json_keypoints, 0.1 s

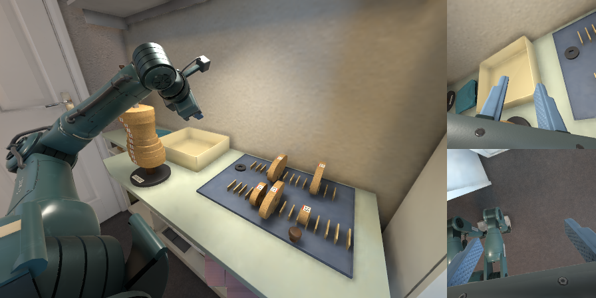R 300 -358 222, 0 0 -100, 0 -100 0, 110. L 414 459 318, 74 40 -54, -14 -70 -70, 35. Base. Head 42 26. Camera 98 62 429, 67 60 -44, 67 -74 0
{"right": {"points": [300.5, -357.9, 341.8, 300.5, -293.2, 221.6, 300.4, -423.2, 221.9]}, "left": {"points": [325.6, 411.2, 383.1, 410.4, 439.8, 298.6, 418.2, 478.3, 337.4]}, "base": [0.0, 0.0, 0.000], "head": [0.734, 0.453]}

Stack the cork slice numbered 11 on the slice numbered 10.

{"right": {"points": [300.5, -358.1, 341.7, 300.5, -293.3, 221.6, 300.4, -423.3, 221.8]}, "left": {"points": [368.5, 383.5, 385.7, 449.3, 403.0, 294.9, 457.3, 446.4, 328.1]}, "head": [0.732, 0.454]}
